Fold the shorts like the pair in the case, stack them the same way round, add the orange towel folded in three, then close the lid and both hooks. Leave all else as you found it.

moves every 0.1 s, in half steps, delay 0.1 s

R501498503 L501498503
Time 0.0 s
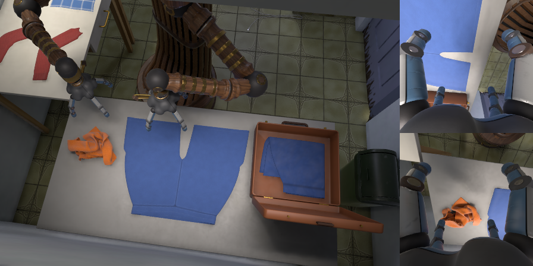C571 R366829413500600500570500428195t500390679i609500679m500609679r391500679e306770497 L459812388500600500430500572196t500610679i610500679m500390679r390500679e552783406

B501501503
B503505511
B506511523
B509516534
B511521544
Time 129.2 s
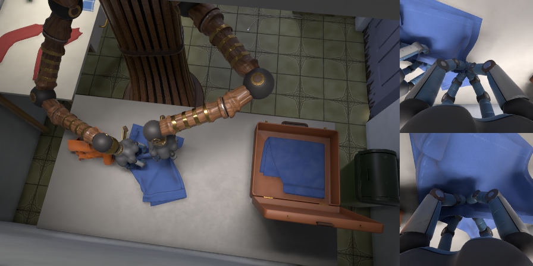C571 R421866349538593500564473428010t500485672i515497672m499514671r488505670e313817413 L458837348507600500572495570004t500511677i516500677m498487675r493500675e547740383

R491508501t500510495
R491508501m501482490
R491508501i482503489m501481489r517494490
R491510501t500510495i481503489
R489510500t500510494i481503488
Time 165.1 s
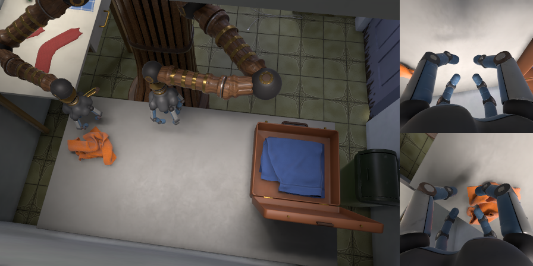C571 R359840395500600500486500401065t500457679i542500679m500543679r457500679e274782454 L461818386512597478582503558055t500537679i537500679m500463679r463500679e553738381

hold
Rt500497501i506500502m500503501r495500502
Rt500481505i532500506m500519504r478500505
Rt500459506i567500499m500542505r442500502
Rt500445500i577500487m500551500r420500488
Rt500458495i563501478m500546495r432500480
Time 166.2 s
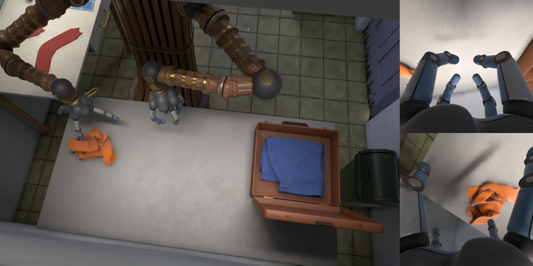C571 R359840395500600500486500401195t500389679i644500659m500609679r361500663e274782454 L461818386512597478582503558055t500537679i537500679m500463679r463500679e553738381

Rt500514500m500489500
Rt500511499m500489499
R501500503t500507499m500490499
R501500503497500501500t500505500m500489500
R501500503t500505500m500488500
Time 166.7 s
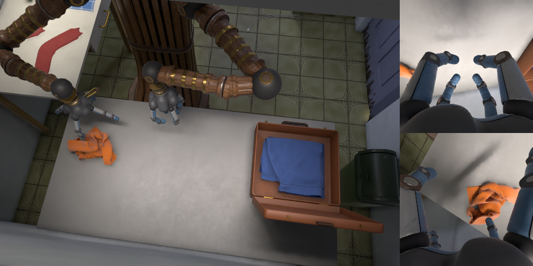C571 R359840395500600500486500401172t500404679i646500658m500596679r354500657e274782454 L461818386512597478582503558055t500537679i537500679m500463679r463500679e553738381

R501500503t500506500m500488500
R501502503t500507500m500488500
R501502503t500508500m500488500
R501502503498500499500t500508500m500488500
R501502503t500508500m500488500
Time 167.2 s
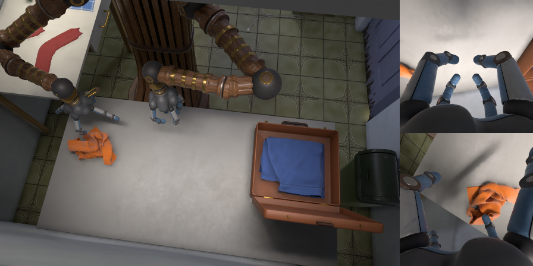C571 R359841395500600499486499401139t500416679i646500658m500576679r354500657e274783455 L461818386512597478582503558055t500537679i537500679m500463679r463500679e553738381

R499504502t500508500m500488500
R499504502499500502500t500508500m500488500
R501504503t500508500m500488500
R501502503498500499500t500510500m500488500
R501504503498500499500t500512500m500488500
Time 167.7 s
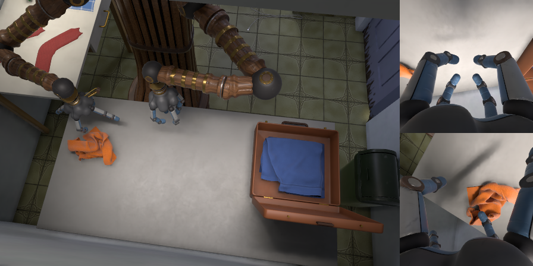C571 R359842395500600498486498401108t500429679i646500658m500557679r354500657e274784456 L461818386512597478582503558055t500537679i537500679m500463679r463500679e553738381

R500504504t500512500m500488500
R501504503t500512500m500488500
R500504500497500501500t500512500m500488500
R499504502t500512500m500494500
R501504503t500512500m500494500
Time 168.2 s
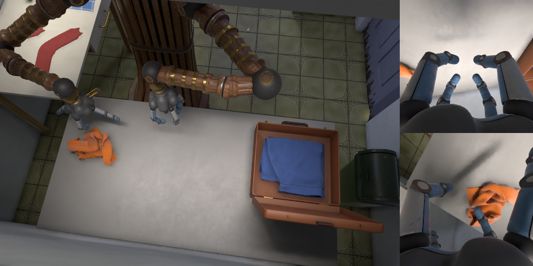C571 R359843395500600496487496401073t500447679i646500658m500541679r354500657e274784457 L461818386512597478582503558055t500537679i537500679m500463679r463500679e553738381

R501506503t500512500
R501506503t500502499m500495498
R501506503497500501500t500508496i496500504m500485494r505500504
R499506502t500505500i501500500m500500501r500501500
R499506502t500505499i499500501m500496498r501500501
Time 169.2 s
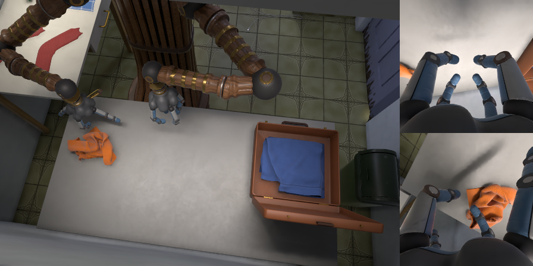C571 R359847395499600495487495401044t500466678i644500659m500530677r356500659e274786458 L461818386512597478582503558055t500537679i537500679m500463679r463500679e553738381

hold
hold
R502502501
R501506503e500494496
R499506502e499494497
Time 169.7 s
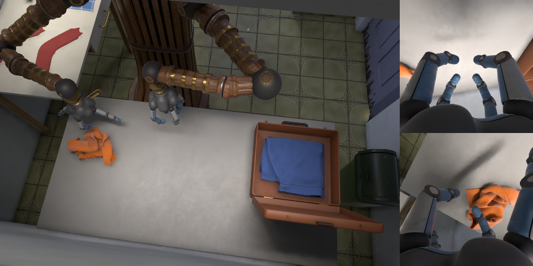C571 R359848396500600494487494401049t500465679i646500658m500534679r355500658e274786459 L461818386512597478582503558055t500537679i537500679m500463679r463500679e553738381

R499506502497500501500e502502501
R501508503
R501508503
R500508500
R500510500
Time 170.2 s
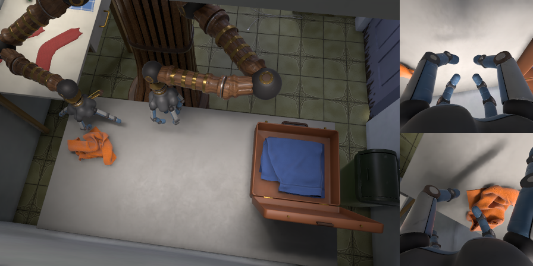C571 R359850396499600493487493401049t500465679i646500658m500534679r355500658e274786460 L461818386512597478582503558055t500537679i537500679m500463679r463500679e553738381

R501514503
R501514503
R500516500
R500516500
R500518500
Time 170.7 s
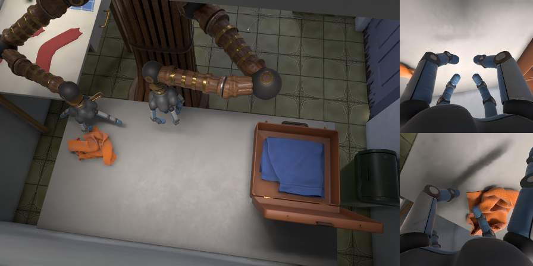C571 R359855395499600494487493401049t500465679i646500658m500534679r355500658e275789461 L461818386512597478582503558055t500537679i537500679m500463679r463500679e553738381

R500518500
R500516500
R500516500
R500516500
R500514500
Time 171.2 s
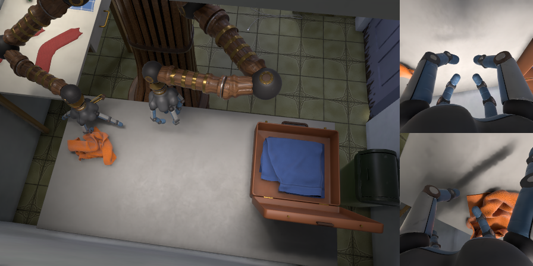C571 R359860395499600494487493401049t500465679i646500658m500534679r355500658e276791462 L461818386512597478582503558055t500537679i537500679m500463679r463500679e553738381

R501510498
R501510498
R502508496
R501508494
R499506491
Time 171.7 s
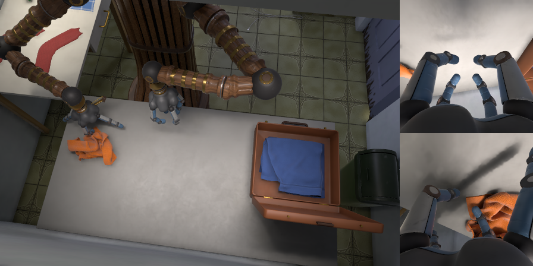C571 R359863393499600493487493401049t500465679i646500658m500534679r355500658e277792461 L461818386512597478582503558055t500537679i537500679m500463679r463500679e553738381

R498506488
R497504486
R498504488
R501502494
hold
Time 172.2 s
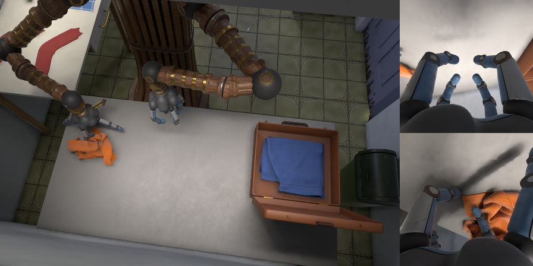C571 R358865390499600494487494401049t500465679i646500658m500534679r355500658e277792460 L461818386512597478582503558055t500537679i537500679m500463679r463500679e553738381

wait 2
R500500500
R501502498
R501504498
R501506498
R503506499
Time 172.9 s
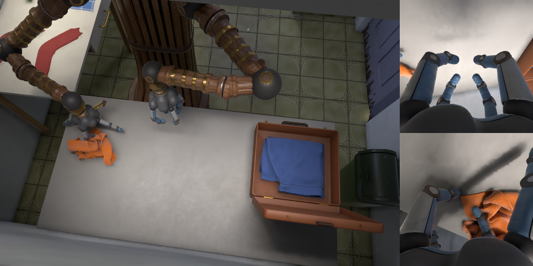C571 R358866389499600494487494401049t500465679i646500658m500534679r355500658e278793459 L461818386512597478582503558055t500537679i537500679m500463679r463500679e553738381

hold
R502502501
Rm500501500
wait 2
Rt500501499m500498499
Rt500505498i497500503m500493497r503500502
R501502503t500510496i493500506m500486494r507500506
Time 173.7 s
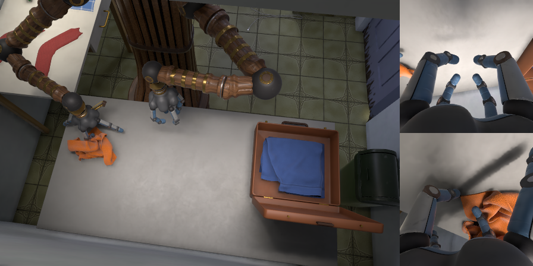C571 R358866389499600494487494401045t500467678i645500658m500532678r355500658e278793459 L461819386512597478582503558055t500537679i537500679m500463679r463500679e553738381

Rt500515493i492500506m500478489r508500506
R502500505t500513494i492500506m500481491r508500506
R502500505t500514493i492500506m500480489r508500506
R500502504i492500505m500487494r508500505
R501504503t500507498i492500505r508500505
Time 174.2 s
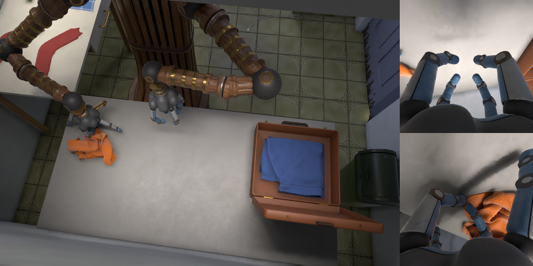C571 R358866390499600493487493401000t500487669i634500667m500505665r366500667e278793460 L461818386512597478582503558055t500537679i537500679m500463679r463500679e553738381

R501504503t500505500i492500505m500495500r508500505
R503502503t500505501i492500505m500497502r508500505
R500502504t500503502i491500505m500501505r509500505
R500502504t500503502i493500504m500501505r509500504
R501504503t500500503i498500501m500502505r503500501
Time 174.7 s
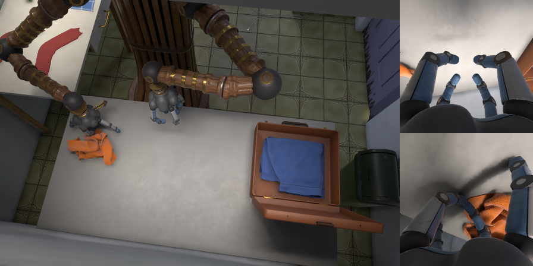C571 R358867390499600493487493401000t500489673i621500675m500504669r379500675e278794460 L461818386512597478582503558055t500537679i537500679m500463679r463500679e553738381

R501504503t500497503i511500493m500507506r489500494
Rt500492505i517500490m500511507r477500486
R502506505t500492504i516500490m500512506
Rt500493505i516500488m500510507r486500490
R501506507t500492505i511500491m500510507r491500493
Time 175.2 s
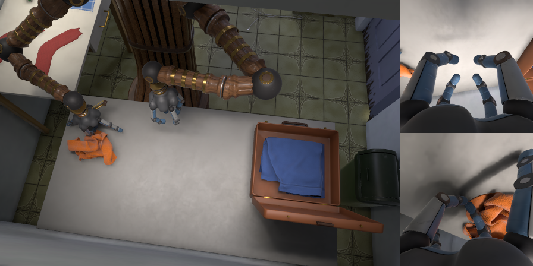C571 R359867391499600493487493401000t500490675i638500664m499510675r360500662e278794460 L461819386512597478582503558055t500537679i537500679m500463679r463500679e553738381

Rt500494504m501507504
R500506504t500499502i501500499m501501501r499500499
R500506504t500504498i495500504m501493496r506500505
R500504504t500511494i492500506m501483489r508500506
R500504504t500510494i492500506m500484490r508500506
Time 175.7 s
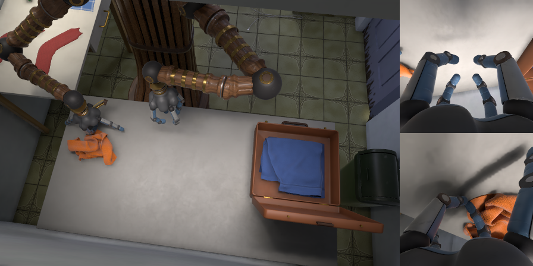C571 R359867392499600493487493401000t500492675i640500662m500507674r360500662e278794461 L461819386512597478582503558055t500537679i537500679m500463679r463500679e553738381

Rt500515490i492500506m500479484r508500506
Rt500515490i492500505m500478484r508500505
R501500503t500497504i510500492m500505505r489500492
Ri513500490m500505506
R501502503t500498504m500503505
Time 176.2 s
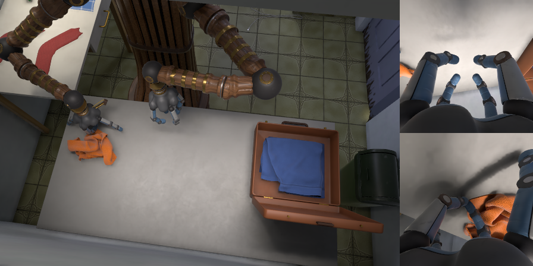C571 R359866392499600493487493401000t500492677i642500661m500508676r356500660e278794461 L461818386512597478582503558055t500537679i537500679m500463679r463500679e553738381

Rt500501502m500500503
R499504502t500502501m500499502
Rt500504501m500497502
Rt500505501m500495503
Rt500506500m500494501
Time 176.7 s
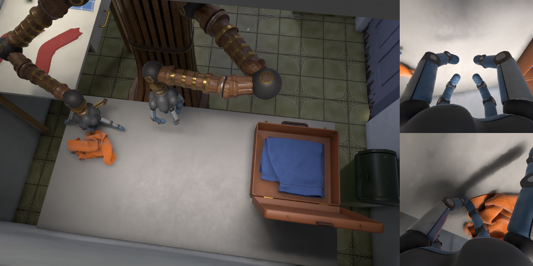C571 R359866392499600493487493401000t500493680i645500658m500507680r356500659e278794461 L461818386512597478582503558055t500537679i537500679m500463679r463500679e553738381

Rt500511495i499500501m500488494r499500499
Rt500521487i493500506m500473483r503500502
Rt500530480m500461472r506500505
Rt500531480i492500506m500460471r508500506
Ri492500506r506500504
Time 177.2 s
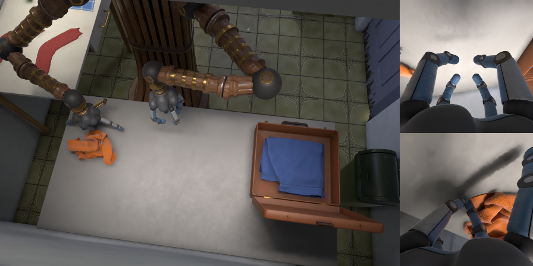C571 R359865392499600493487493401000t500493682i640500663m500505681r363500665e278793461 L461819386512597478581503558055t500537679i537500679m500463679r463500679e553738381

R500512504i492500506r504500503
Ri492500505r501500500
Ri492500505r499500499
Ri492500505
Ri492500505r505500503
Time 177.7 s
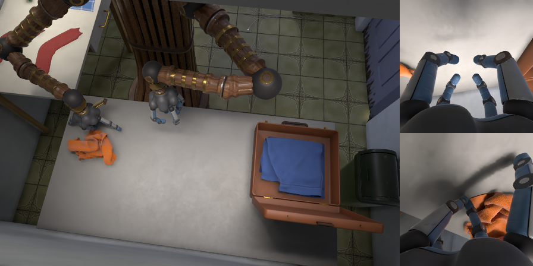C571 R359865392499600493487493401000t500493682i626500672m500505681r371500671e278793461 L461818386512597478582503558055t500537679i537500679m500463679r463500679e553738381

Ri493500504
Rr505500503
Rr503500502
Ri498500501
Rr501500500
Rr499500499
Ri499500500r500499500
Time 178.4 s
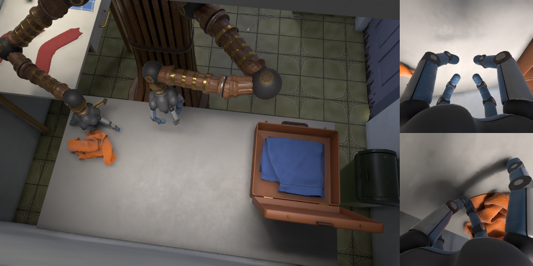C571 R359865392499600493487492401000t500493682i619500676m500505681r378500675e278793461 L461818386512597478582503558055t500537679i537500679m500463679r463500679e553738381

Rr503500501
Ri499500500r503500501
Ri498500501r502500501
Rr503500501
hold
Ri499500500r503500501
Rr502500501
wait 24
R499502502t500529481i501500500m500462472r499500499
R501504503504500500500t500515490i510500495m500479485r491500495
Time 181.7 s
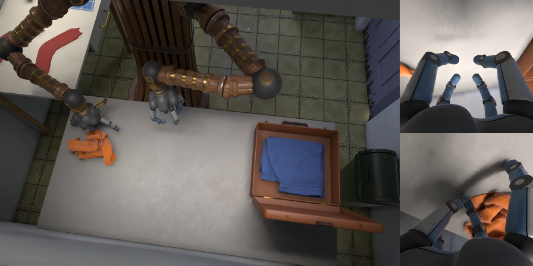C571 R359865392499600493487492401000t500493682i615500677m500505681r384500677e278793461 L461818386512597478582503558055t500537679i537500679m500463679r463500679e553738381

R501502503t500489496i517500491m500511498r483500491
R501498503504500500500t500474498i522500486m500528499r477500486
R499496502504500500500t500473499i516500489m501532500r481500487
R500496500504502500500t500480500i514500489m500526500r486500489
Rt500492499m500512499
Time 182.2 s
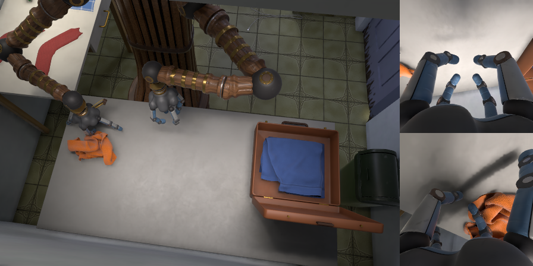C571 R359865392499600496486496401044t500467680i639500663m500530679r359500662e278793459 L461818386512597478582503558055t500537679i537500679m500463679r463500679e553738381

R501498498m500504500
R499498497
R499500497i501500499
R502500496503500499500
R500498496
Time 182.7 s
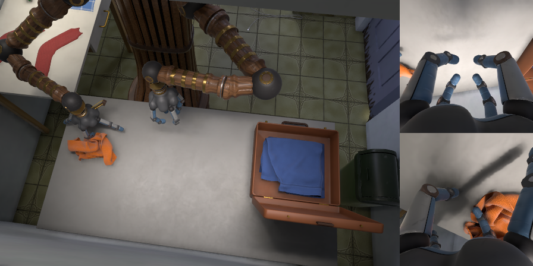C571 R359865391499600497486497401055t500462679i645500658m500537679r354500658e278793458 L461818386512597478582503558055t500537679i537500679m500463679r463500679e553738381

R499500493
R499500493
R501500494
R501500492
R500500489
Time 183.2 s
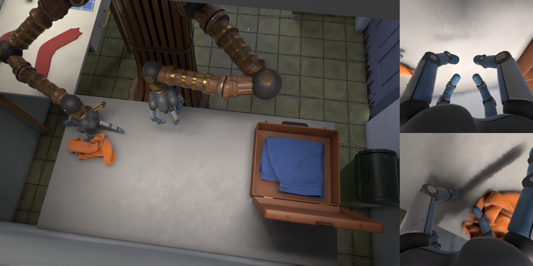C571 R358865389500600499486499401055t500462679i646500657m500537679r354500658e279793457 L461818386512597478582503558055t500537679i537500679m500463679r463500679e553738381

R498500488502498501500
R498500488
R498500488m500501500
R498500488
R499502487501502498500
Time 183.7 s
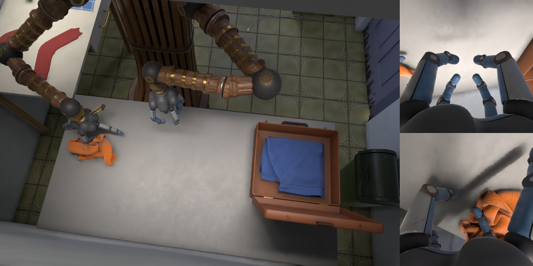C571 R358865386500600500486500401055t500462679i646500657m500537679r354500658e280793454 L461818386512597478582503558055t500537679i537500679m500463679r463500679e553738381

R499502487
R499502487500500500500
hold
R501500498
Rm500503501
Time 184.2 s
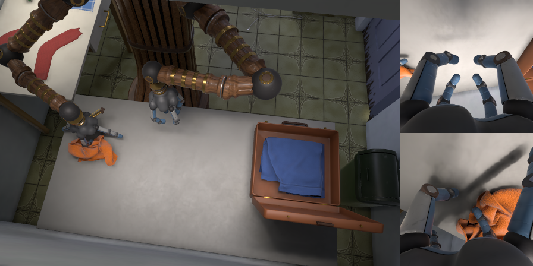C571 R358866382500600500486500401054t500462679i646500657m500536678r354500658e281793452 L461818386512597478582503558055t500537679i537500679m500463679r463500679e553738381

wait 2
Rm501503501
hold
R499502502
Rm500503501
R500502504
R501502507502498501500m500504502
R501502507
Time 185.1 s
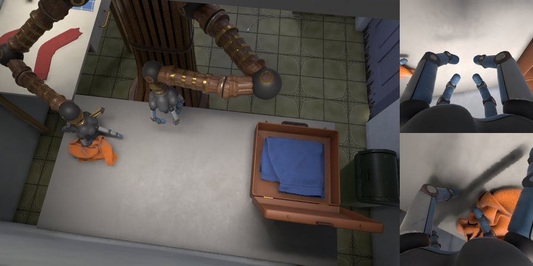C571 R358866382500600500486500401056t500462679i646500657m500538679r354500658e281793453 L461818386512597478582503558055t500537679i537500679m500463679r463500679e553738381

R502502510
R503502514
R503502519m500500501e498500504
R504504521e496498505
R505504524
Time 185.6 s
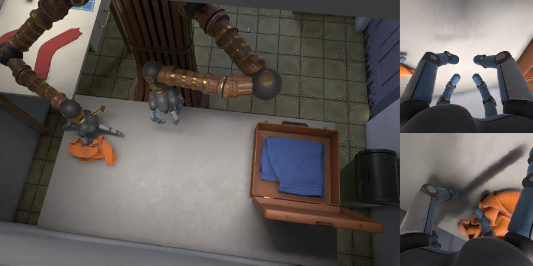C571 R358866386500600499487499401059t500462679i646500657m500541680r354500658e280793454 L461818386512597478582503558055t500537679i537500679m500463679r463500679e553738381

R503504528m500498500
R504504530m500497500
R505504535
R508504538503500499500
R507502540m500498499
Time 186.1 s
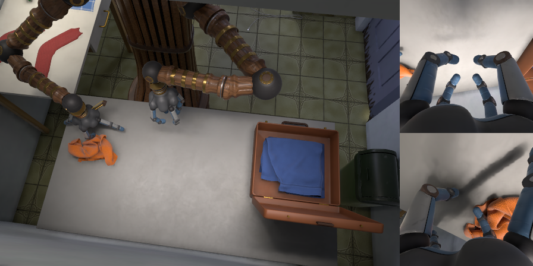C571 R359866393500600499487499401057t500462679i646500657m500539679r354500658e278794459 L461818386512597478582503558055t500537679i537500679m500463679r463500679e553738381

R506502542
R506504542
R509502541m500499500
R507500540
R506500537m500500501e494498513
